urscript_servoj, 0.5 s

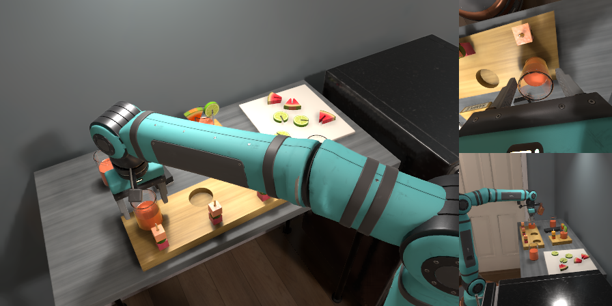R joints -44 -3 102 0 80 32, 473 392 964, 0 0 -100, -20 98 0, 79. Base. Camera -83 330 1625, 69 -18 -70, -29 -96 -5
servoj([-0.7608, -0.0479, 1.7848, -0.0010, 1.3991, 0.5590])
rq_move(72)
set_base([0.000, 0.000, 0.0000])

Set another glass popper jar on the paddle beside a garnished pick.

servoj([-0.7583, -0.0457, 1.7277, -0.0009, 1.4545, 0.5565])
